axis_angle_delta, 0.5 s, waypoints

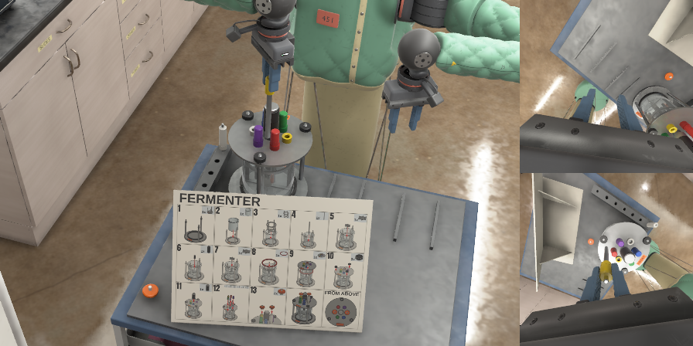R 677 -86 412, 0 0 -100, -76 -64 0, 20. L 589 213 289, 0 0 -100, 46 -89 0, 40. Base. Camera 1897 184 1304, -71 -17 -68, -25 97 2

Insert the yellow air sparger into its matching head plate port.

right position: -7.2 3.1 -1.9; rotation: 0.00 0.02 -1.00 12.0; gripper: 0.0
left position: -0.1 0.0 0.0; rotation: 0.98 -0.21 0.02 0.1
base: 0.0 0.0 0.0
